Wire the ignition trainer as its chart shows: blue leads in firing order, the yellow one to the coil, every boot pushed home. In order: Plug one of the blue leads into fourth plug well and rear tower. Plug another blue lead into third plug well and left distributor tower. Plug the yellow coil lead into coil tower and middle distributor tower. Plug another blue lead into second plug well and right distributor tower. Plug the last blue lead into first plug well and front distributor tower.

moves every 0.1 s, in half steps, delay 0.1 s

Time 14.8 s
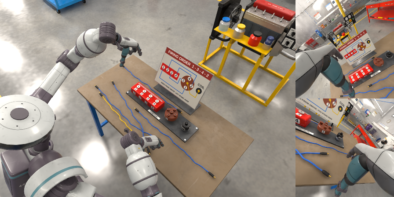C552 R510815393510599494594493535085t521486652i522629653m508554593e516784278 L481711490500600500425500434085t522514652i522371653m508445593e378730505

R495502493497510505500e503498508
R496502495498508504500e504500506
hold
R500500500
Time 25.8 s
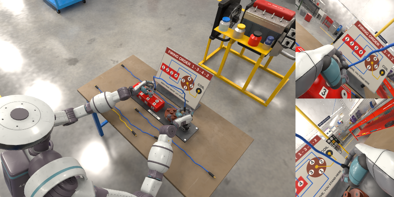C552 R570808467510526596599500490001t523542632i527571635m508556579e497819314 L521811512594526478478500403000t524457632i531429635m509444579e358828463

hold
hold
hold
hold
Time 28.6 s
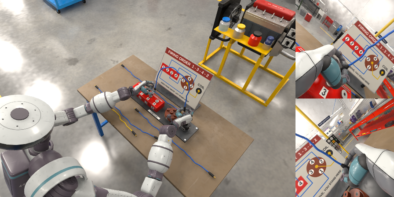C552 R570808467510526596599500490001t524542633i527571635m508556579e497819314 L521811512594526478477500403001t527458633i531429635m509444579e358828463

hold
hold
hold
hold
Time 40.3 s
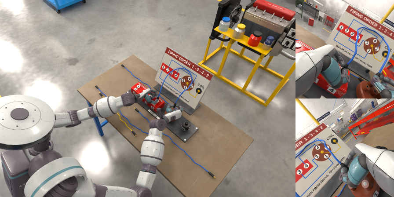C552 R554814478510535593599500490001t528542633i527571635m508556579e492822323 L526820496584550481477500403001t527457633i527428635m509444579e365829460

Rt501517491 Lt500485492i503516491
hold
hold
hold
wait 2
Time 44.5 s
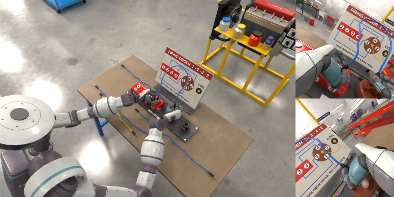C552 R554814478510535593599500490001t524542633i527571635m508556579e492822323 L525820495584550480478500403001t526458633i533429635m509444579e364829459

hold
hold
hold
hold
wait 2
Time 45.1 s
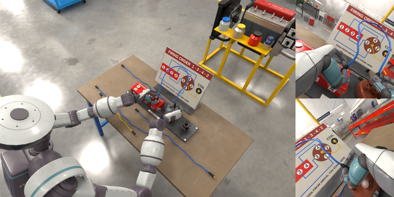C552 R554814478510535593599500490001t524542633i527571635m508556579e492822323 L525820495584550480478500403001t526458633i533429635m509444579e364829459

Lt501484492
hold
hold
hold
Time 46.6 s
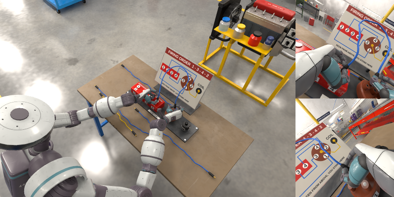C552 R555815479510535593599500490001t524542633i527571635m508556579e492822323 L525820495584550481478500403001t527458633i533429635m509444579e364829459

R496504503
R496504503
R501504503
R503506499495500502500
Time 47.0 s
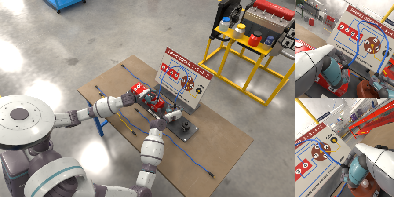C552 R555816479510535593599500490001t524542633i527571635m508556579e492823323 L525820495584550481478500403001t527458633i533429635m509444579e364829459

R501508494486500502500
R500508491477500502500
R501508489473500504500e537464498
R501508489476500503500
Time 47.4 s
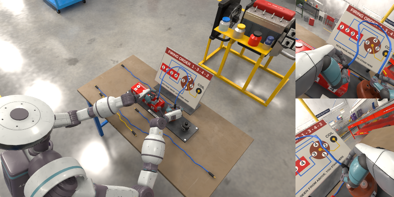C552 R555816478509544589599500490001t525542633i527571635m508556579e495820323 L525820495584550481478500403001t527458633i533429635m509444579e364829459

R500506491480500503500
R499508493487500503500
Rt500516492i503484490
hold
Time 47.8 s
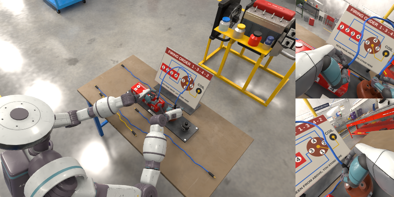C552 R555817477508553584599500490001t525542633i527572636m508556579e499815324 L525820496584550481478500403001t527458633i533429635m509444579e364829459

hold
hold
hold
hold
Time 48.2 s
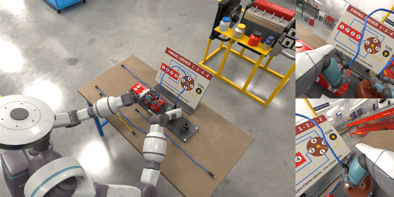C552 R555817477508554584599500490001t525542633i527572636m508556579e499815324 L525820496584550481478500403001t527458633i533429635m509444579e364829459

Lt502484493i498516490
hold
hold
Lt503483492i503515491
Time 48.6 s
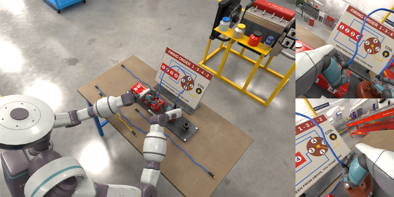C552 R555817477508554584600500490001t525542633i527572636m508556579e499815324 L525820496584550481478500403001t527458634i527429635m509444579e365829460

hold
hold
hold
Lt501484492i500516490
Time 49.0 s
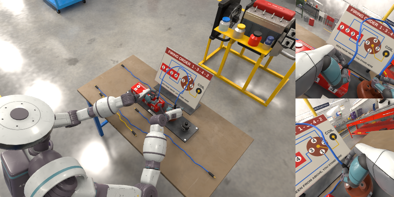C552 R555817477508554584600500490001t525542633i527572636m508556579e499815324 L525820496584550481478500403001t528458633i530429635m509444579e364829460

R501506494
hold
Li496516489
hold
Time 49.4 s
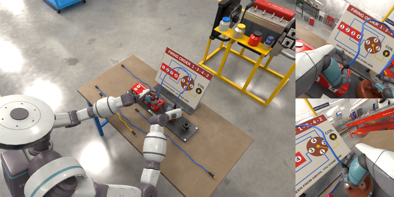C552 R555817477508554584600500490001t525542633i527572636m508556579e499815324 L525821496584550480478499403001t529458633i536430635m509444579e364829459

hold
Li502515491
hold
R501508494 L497506496
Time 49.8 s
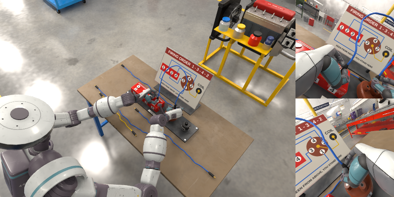C552 R555817477508554584599500490001t525542633i527572636m508556579e499815324 L525820496584550481478500403001t527458633i527428635m509444579e365829460

R501510489 L496508495
R502514487 L495512497
R501518489 L495518497
R502524492 L495526497
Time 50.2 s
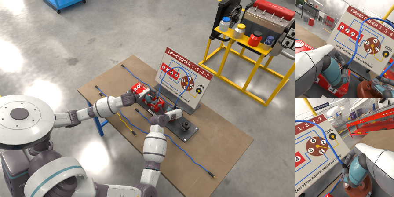C552 R555817476508554584600500490001t525542633i527572636m508556579e499815324 L525820496585550481478500403001t528458633i528428635m509444579e364829459

R501530494 L497530496
R500532496 L500532496
R502534496t501517492i503484491 L500534496t496484491
R502532496 L502536496
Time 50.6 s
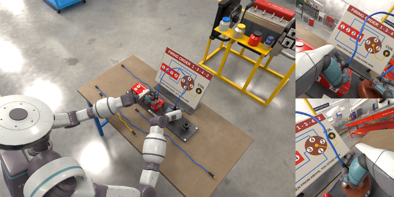C552 R555819476509553584600500490002t526542633i528572635m508556579e498816323 L524822496585550481478501403001t531457633i528427635m509444579e363830459

hold
R503524499 L501526498
R504514502e504498497 L501518498e494500504
R503504504e507496499 L501508498
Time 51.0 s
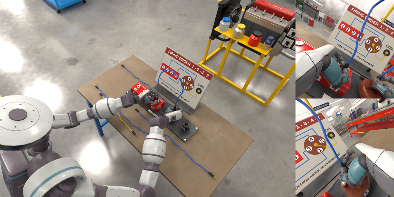C552 R554820475508553584599500490001t529542633i534571635m508556579e498817323 L524823496585550481478501403001t531457633i528427635m509444579e363830458

R503496504e506494501 L501500498
R503492504 L501494498
R503492504 L501494498
hold
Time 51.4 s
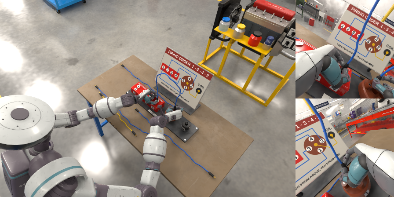C552 R554820475508554584599501490001t527542633i533571635m508556579e499816323 L524822496584551481478500403001t529457633i527427635m509444579e363830459

R502494501 Lt498487493i503516492
Lt499485492i503517490
hold
hold
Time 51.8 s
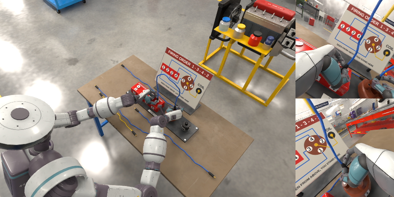C552 R554819476508554584599501490001t526542634i533571635m508556579e499816323 L525822496584550481478500403001t527457633i527427636m509444579e363830459

hold
Rt501517491
hold
hold
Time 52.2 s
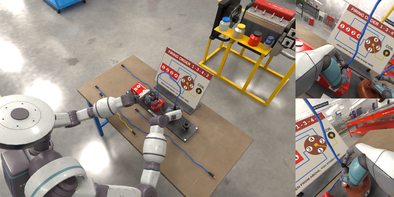C552 R554819476508554584599501490001t526542633i533571635m508556579e499816323 L525822496584550481478500403001t527457633i527427636m509444579e363830459

hold
hold
hold
hold
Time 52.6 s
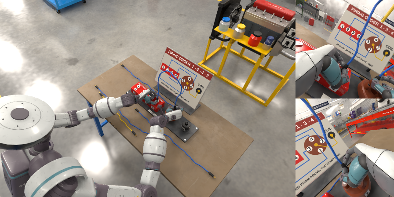C552 R554819476508554584599501490001t526542633i533571635m508556579e499816323 L525822496584550481478500403001t527457633i527427636m509444579e363830459

Lt501484491
hold
Rt501510495i497489494 Lt501490495i502510494
Rt500502499i499498499 Lt500498499i500502499
Rt500499500i501500500 Lt500501500i500499500
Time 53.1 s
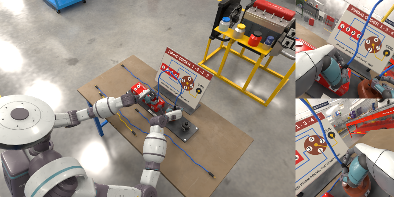C552 R555819476508554584599501490002t526541633i531571636m508556579e499816323 L525822496584550481478500403001t527457633i527427636m509444579e363830459

Ri502501500
Rt501500500 Lt500501500i500499500
Rt500499500i500501500 Lt500501500i500499500
Rt500496500i499505500m500499504 Lt500504500i500496500
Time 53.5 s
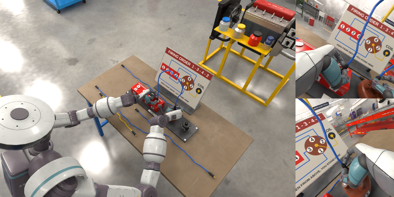C552 R555819476508554584599501490004t526540634i533573636m508556579e499815323 L524822496584550481478500403004t527459633i527425636m509444579e363830459

Rt499492499i495510499m500498508 Lt499509502i499491499m500501506
Rt499491501i494511499m500498509 Lt498508501m500502509
Rt499496500i496506500m500500509 Lt498504499i499496499m500502509
Rt499500500i497501500 Lm500500507
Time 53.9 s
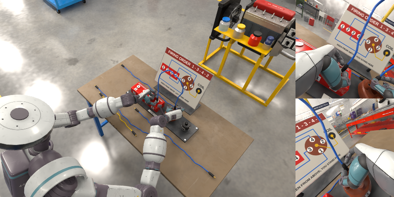C552 R555819476508554584599500490016t525532634i528583635m508554587e499815323 L524822496584550481478500403015t525467634i526417635m509446586e363830459

Ri498499500m500501504 Lt499500499m500499505
Lm500499504
Rt500501500
Rm500500501
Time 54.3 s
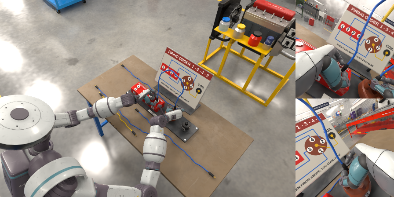C552 R555819476508554584599500490015t524533633i526583635m508555592e499815323 L524822496584550481478500403015t524467633i526417635m509445592e363830459

hold
hold
hold
R499498493 L491498500
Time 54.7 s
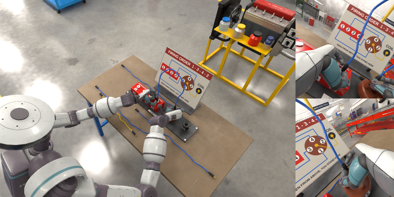C552 R555819476508554584599500490015t524533633i526583635m508554593e499815323 L524822496584550481478500403015t524467633i526417635m509445593e363830459

R495492475 L472490502
R489486456496498498500 L447486502501502503500
R479482444491492495500e517486439 L424482499506506510500
R473486443486486493500e527474433 L408484500512510520500
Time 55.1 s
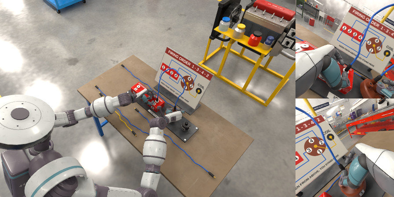C552 R553817470508555583600499491015t524533633i526583635m508554593e499816319 L517820496583552480477500403015t524467633i526417635m509445593e359830461

R471490447480480490500e532464433 L400488507516514526500
R471496451477476488500e534458437 L396494519517516529500
R474498453475476487500e534454441 L395494530515516528500
R473500455477476488500e533454445 L393496538513516527500
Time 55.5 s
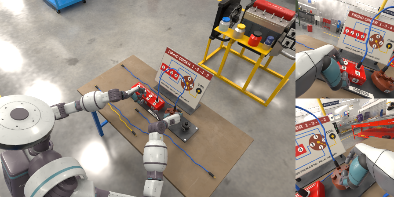C552 R547816459502565576600491504015t524534633i526583635m508554593e505810306 L497819498572567481469507405015t524467633i526417635m509445593e341822471

R474500458477474488500 L396498541512514524500
R476500459474474489500 L396500546512512524500e405420550
R476506459474474489500 L398502547513512522500
R477504461475476487500 L398500551513512522500
